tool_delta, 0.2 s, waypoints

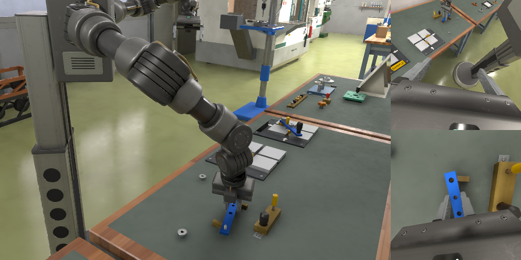R 134 582 788, 10 94 32, 95 0 -31, 24. L -28 200 1529, -1 63 -78, -100 -1 1, 110. Base. Camera 610, 2 40 92, 100 -4 0

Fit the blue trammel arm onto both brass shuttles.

R512500474500500500476 L500500500 B500500500
